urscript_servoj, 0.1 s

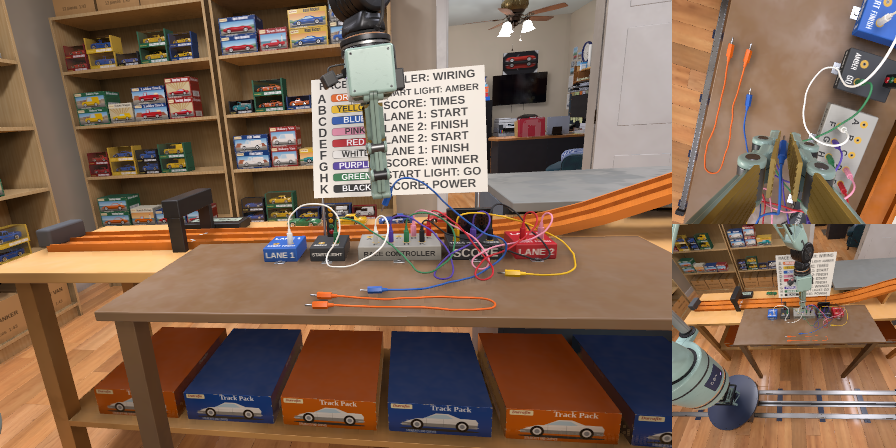R joints -36 40 105 -6 33 32, 665 443 180, 6 -2 -100, -15 99 -3, 11. Torso joints 200. Base. Camera 708 -307 303, -17 95 -25, 99 16 -7
servoj([-0.6323, 0.7002, 1.8262, -0.0981, 0.5779, 0.5578])
rq_move(239)
set_torso([0.200])
set_base([0.000, 0.000, 0.0000])

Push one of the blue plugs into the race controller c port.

servoj([-0.7013, 0.6801, 1.8929, -0.3337, 0.3987, 0.8017])
rq_move(247)
set_base([0.000, 0.000, 0.0001])
